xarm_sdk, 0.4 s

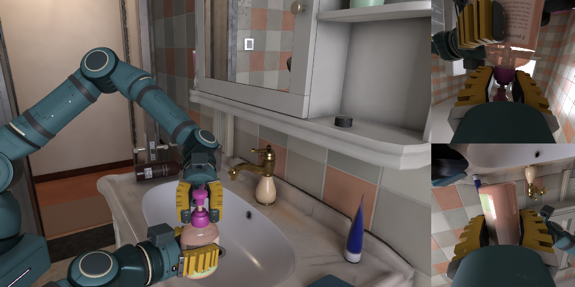R 606 131 129, 56 82 -15, -83 56 0, 48. L 607 132 197, 29 -90 -31, 95 30 0, 30. Camera 756 -312 481, -25 92 -31, 96 26 0
right.set_servo_cartesian([606.2, 130.5, 129.3, 179.4, 81.4, -124.9])
right.set_gripper_position(469)
left.set_servo_cartesian([606.7, 131.6, 196.8, 179.1, 71.7, 106.9])
left.set_gripper_position(296)

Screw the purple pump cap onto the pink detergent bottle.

right.set_servo_cartesian([605.9, 131.3, 130.0, 180.2, 81.4, -123.7])
right.set_gripper_position(732)
left.set_servo_cartesian([606.5, 130.6, 196.5, 179.8, 71.8, 107.0])
left.set_gripper_position(47)
